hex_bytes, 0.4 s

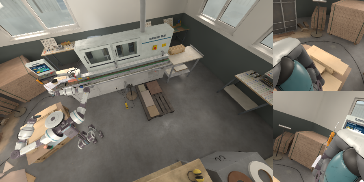R -1622 1411 853, -54 84 2, -75 -49 45, 0, tips 30 55 100, 26 59 153, 8 55 93. L -1812 1568 513, 0 81 58, 100 -4 5, 0, tips 30 -54 100, 26 -59 153, 9 -55 93. Base. Camera 2645, -3 84 54, 100 4 0

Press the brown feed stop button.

BAA8E479486879C46FFFF800800800800800800800800800800800800800800800FFF800800800800800800800800800800800800
